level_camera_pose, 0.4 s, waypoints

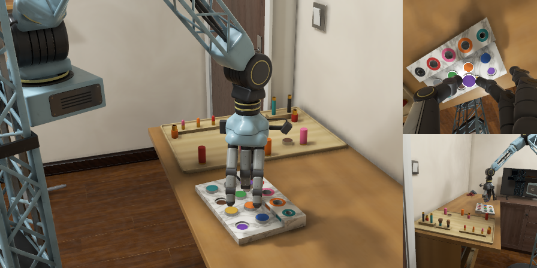R 90 586 1039, 0 100 -2, -17 -2 -99, 28, tips 0 -29 176, 30 95 176, 0 23 177, -30 95 176. Camera 690, -2 41 91, 100 4 0
R523647510500600498483498401028t500500500i500500500m500500500r500500500

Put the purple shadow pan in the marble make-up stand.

R518654492499600498480498402013t500509498i500501499m500486496
